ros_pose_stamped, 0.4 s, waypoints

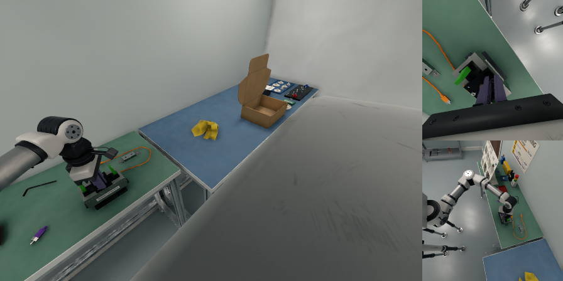R 715 -66 85, 0 0 -100, -87 49 0, 9. Base. Camera 225 -65 538, 50 -59 -64, -76 -65 0
pose: {position: {x: 0.7152, y: -0.0664, z: 0.0853}, orientation: {x: 0.506, y: -0.862, z: 0.001, w: 0.000}}
gripper: {position: 0.0085}
base: {forward: 0.0000, left: 0.0000, turn_left: 0.000}

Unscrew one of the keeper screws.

pose: {position: {x: 0.7152, y: -0.0665, z: 0.0849}, orientation: {x: 0.844, y: -0.537, z: 0.001, w: 0.000}}
gripper: {position: 0.0000}
